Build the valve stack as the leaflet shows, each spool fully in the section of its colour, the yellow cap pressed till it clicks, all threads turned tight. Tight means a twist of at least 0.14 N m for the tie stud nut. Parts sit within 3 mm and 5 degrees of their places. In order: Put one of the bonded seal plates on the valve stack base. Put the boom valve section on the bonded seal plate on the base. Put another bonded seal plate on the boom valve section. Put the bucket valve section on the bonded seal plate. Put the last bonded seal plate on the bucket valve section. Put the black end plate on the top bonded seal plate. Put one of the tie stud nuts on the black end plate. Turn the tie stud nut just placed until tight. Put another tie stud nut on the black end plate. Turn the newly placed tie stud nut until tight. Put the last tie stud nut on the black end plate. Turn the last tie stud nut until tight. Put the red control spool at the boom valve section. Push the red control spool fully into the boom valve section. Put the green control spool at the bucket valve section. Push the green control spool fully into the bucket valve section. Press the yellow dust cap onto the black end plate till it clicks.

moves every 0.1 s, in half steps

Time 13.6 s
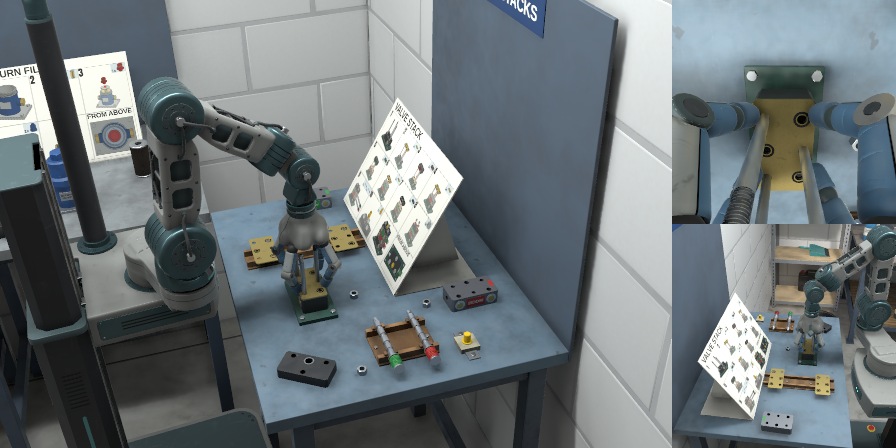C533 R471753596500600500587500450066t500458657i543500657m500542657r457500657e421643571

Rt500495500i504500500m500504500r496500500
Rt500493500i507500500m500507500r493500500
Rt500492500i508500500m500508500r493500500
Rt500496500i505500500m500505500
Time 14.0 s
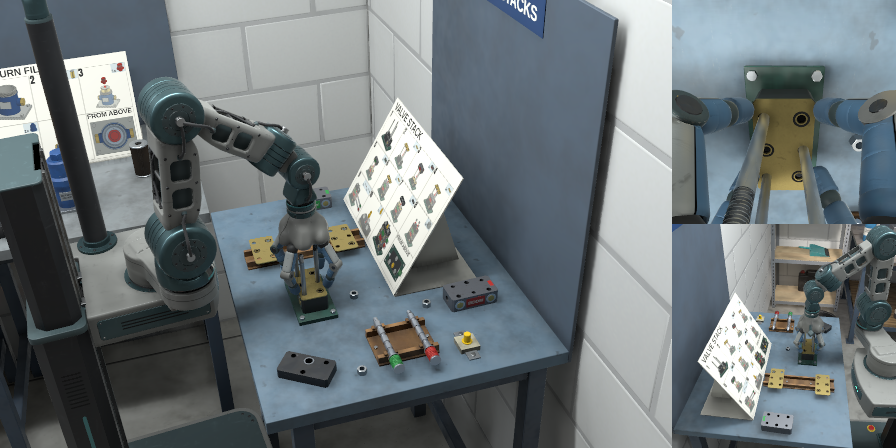C533 R471753596500600500587500450080t500450657i549500657m500549657r451500657e421643571

Rt500499500i502500500
hold
R500482500t500493500i508500500m500508500r492500500
R500450500
R500420500
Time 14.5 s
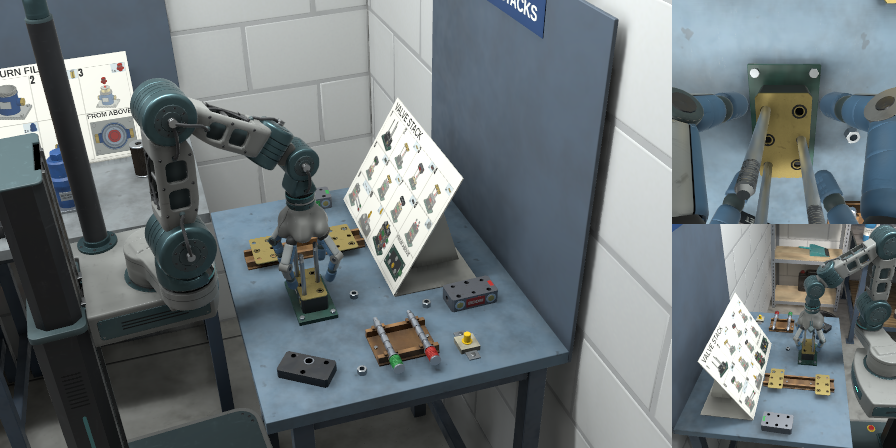C533 R471746596500600500587500450093t500444657i556500657m500556657r444500657e418642569

R500402500
R502394501
R504392499
R514396495
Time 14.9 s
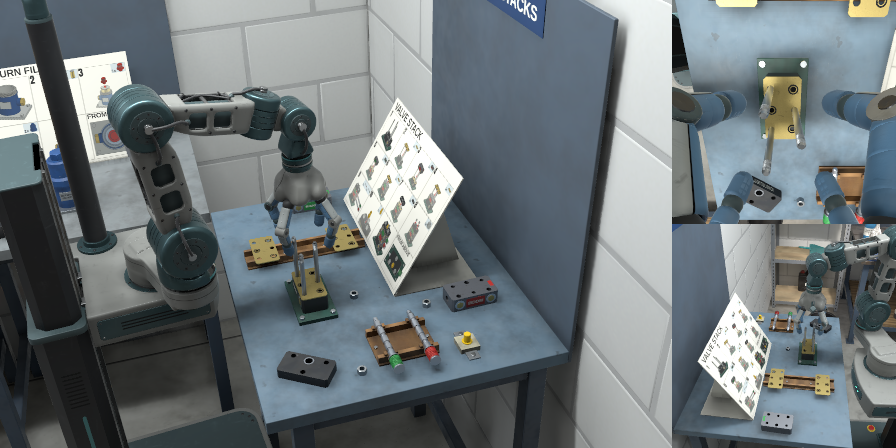C533 R472727596500600500587500450095t500443657i557500657m500557657r443500657e409643565

R527400491
R548412484
R571432476
R586456472500492500500
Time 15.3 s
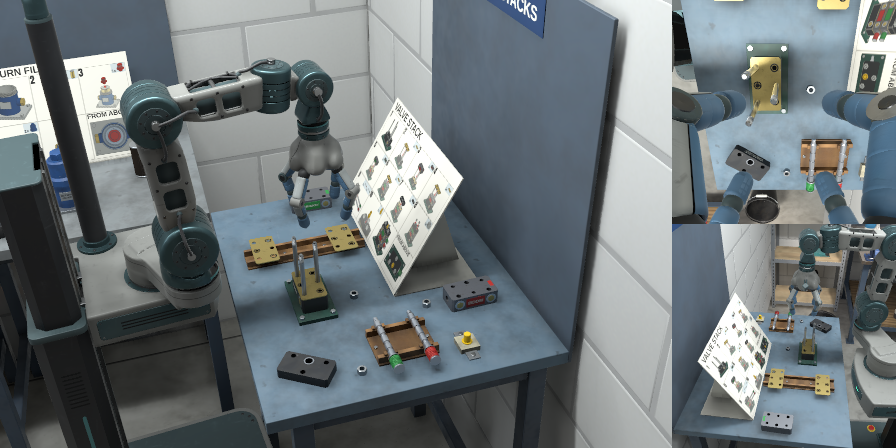C533 R481708593500600500587500450095t500443657i557500657m500557657r443500657e413643568

R596482468501476496500
R598502468503458490500
R595516470504446486500e563510496
R593526471504442485500
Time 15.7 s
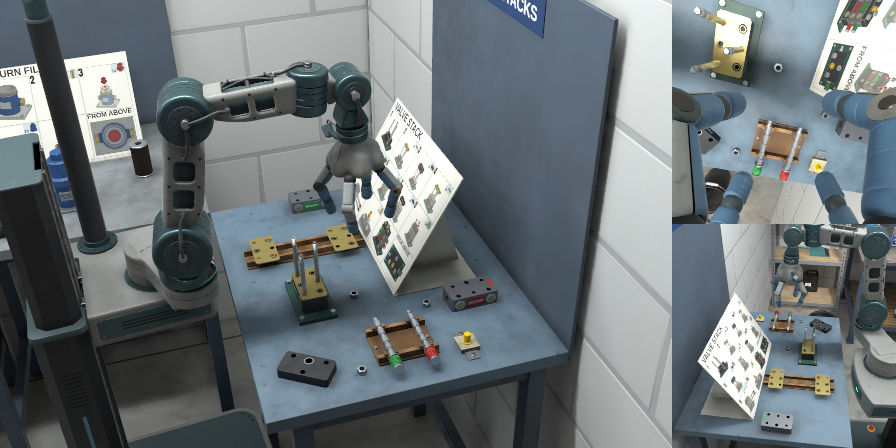C533 R503708586505600504598495480095t500443657i557500657m500557657r443500657e427643570

R590534473504440485500
R591540477502440484500
R589546478500440484500
R584550479499442481500
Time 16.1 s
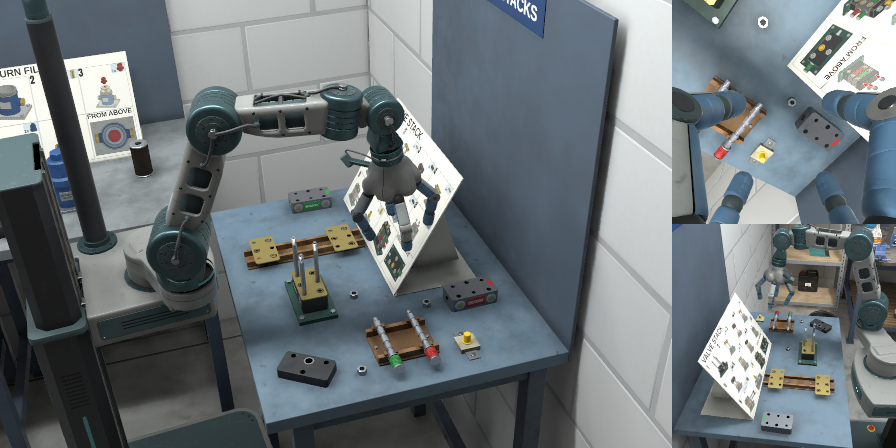C533 R521716581513599509596485522095t500443657i557500657m500557657r443500657e440647569

R581556483499442481500
R578560486497442481500
R575564489496442478500
R572568495496444478500
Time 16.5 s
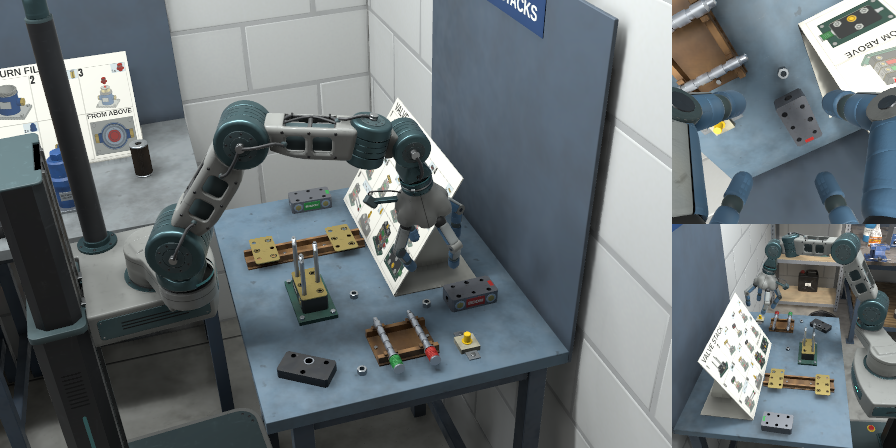C533 R538728578521597514576475560095t500443657i557500657m500557657r443500657e452654566

R568572500494444478500
R560576508494446478500
R550576515494448478500e537544493
R533558515495460482500
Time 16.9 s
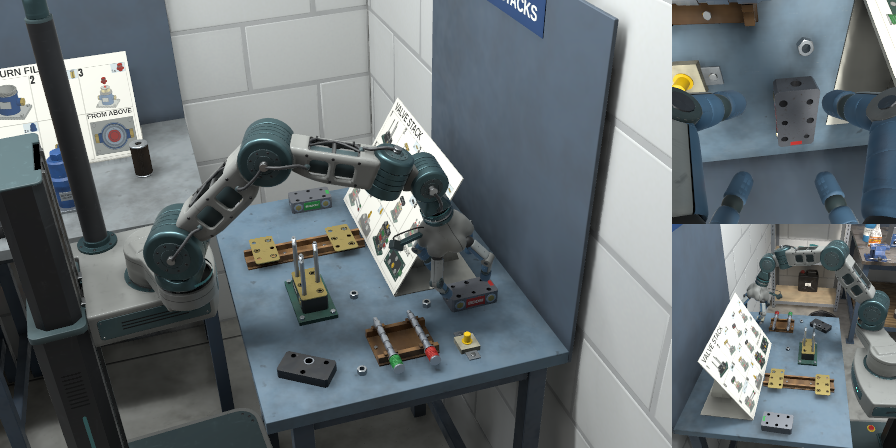C533 R549742580528594519548469582095t500443657i557500657m500557657r443500657e461662565

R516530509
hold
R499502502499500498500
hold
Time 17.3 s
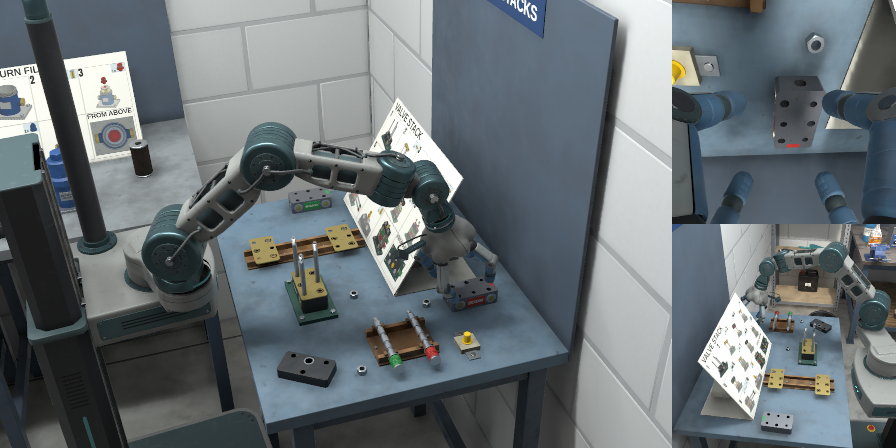C533 R551745581530593520539469586095t500443657i557500657m500557657r443500657e463664565

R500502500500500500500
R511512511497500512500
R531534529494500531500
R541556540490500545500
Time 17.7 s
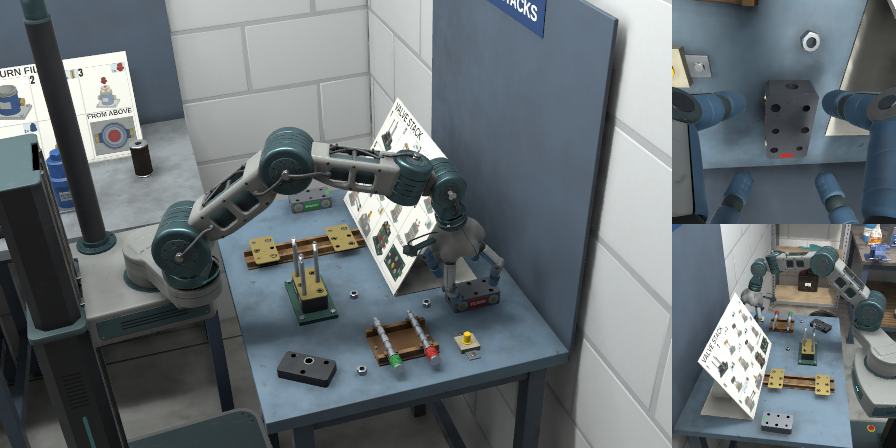C533 R554750584517597517543477587095t500443657i557500657m500557657r443500657e471668568

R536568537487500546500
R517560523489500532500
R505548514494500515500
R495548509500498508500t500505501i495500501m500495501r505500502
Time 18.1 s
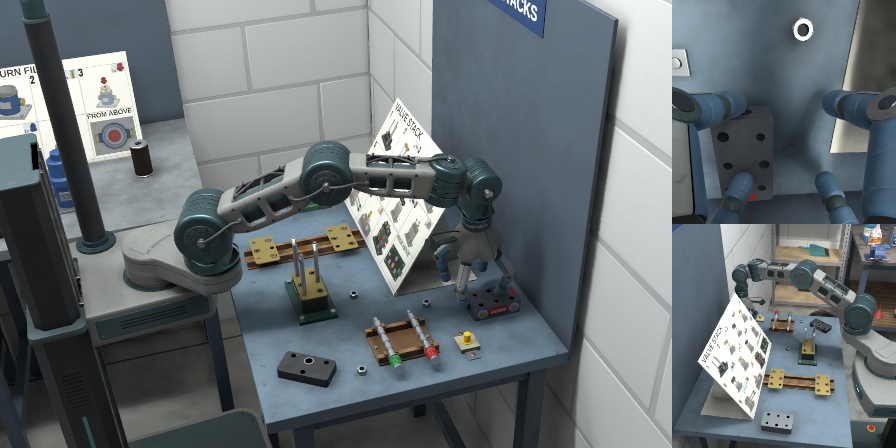C533 R558757588502599510547491588095t500443657i557500657m500557657r445500654e488681577

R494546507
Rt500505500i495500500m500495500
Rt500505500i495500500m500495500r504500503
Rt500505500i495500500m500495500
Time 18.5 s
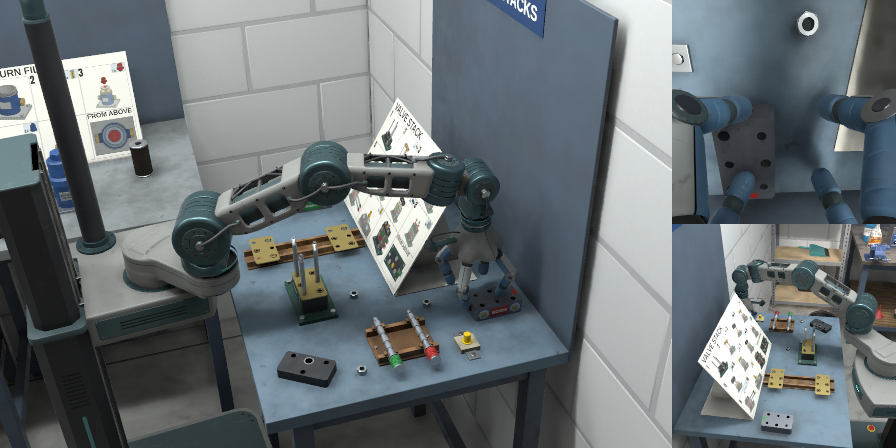C533 R559757587504600509547491588082t500450658i551500658m500551658r447500654e486681578

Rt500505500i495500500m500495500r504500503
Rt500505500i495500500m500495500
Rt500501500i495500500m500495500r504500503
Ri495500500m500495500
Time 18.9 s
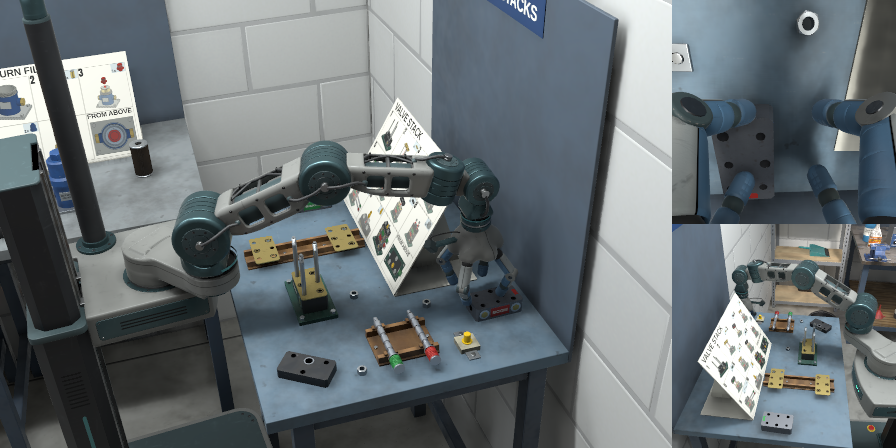C533 R559757587504600508547491588073t500453658i545500658m500545658r446500655e486681578

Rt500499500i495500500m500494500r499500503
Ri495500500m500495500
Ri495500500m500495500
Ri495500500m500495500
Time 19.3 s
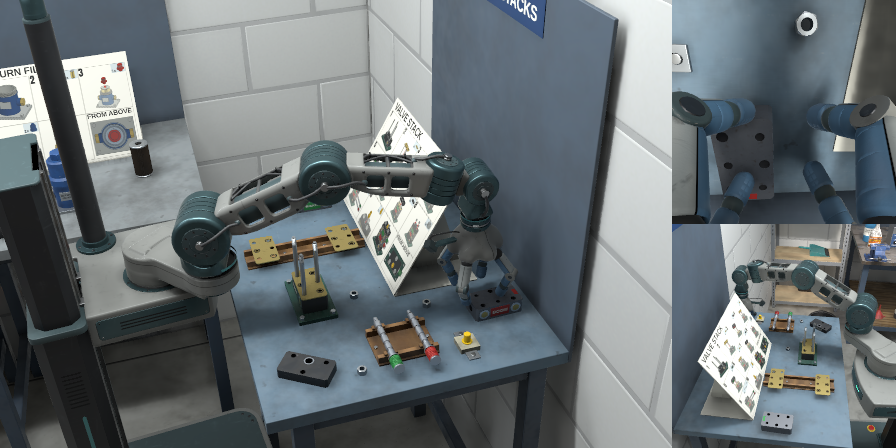C533 R559757588504600508547491588068t500453658i540500658m500539658r445500655e486681578

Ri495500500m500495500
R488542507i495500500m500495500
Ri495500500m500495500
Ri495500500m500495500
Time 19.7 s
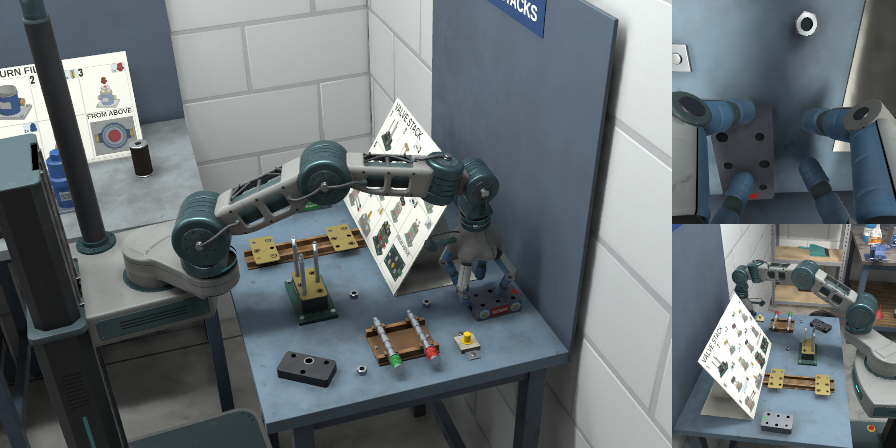C533 R559757588504600508547491588062t500453658i534500658m500533658r445500655e486681578

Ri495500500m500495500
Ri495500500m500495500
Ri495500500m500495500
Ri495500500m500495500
